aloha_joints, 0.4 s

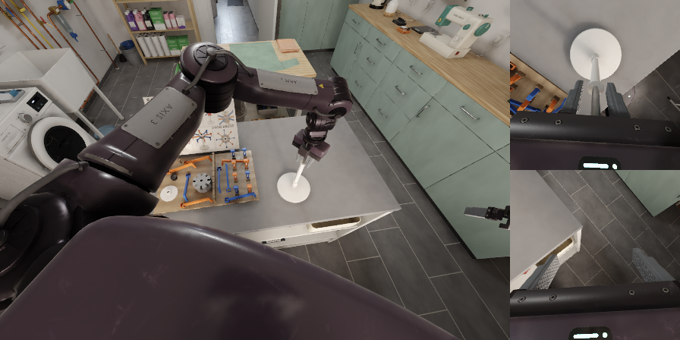R joints 27 119 -32 129 -51 -9 123, 431 -467 1223, 51 -23 -83, -12 -97 20, 110. L joints 96 2 -111 66 -73 14 133, 540 -9 1079, 0 0 -100, -38 -93 0, 34. Torso joints 913. Base. Head 22 57. Camera 121 22 1610, 50 20 -84, 37 -93 0
[1.678, 0.034, -1.940, 1.157, -1.277, 0.239, 2.325, 0.30, 0.463, 2.080, -0.553, 2.253, -0.891, -0.156, 2.147, 1.00, 0.913, 0.000, 0.000, 0.000, 0.378, 0.998]

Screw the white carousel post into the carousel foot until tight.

[1.677, 0.029, -1.940, 1.147, -1.280, 0.242, 2.324, 0.12, 0.463, 2.080, -0.553, 2.253, -0.891, -0.156, 2.147, 1.00, 0.913, 0.000, 0.000, 0.000, 0.381, 0.999]
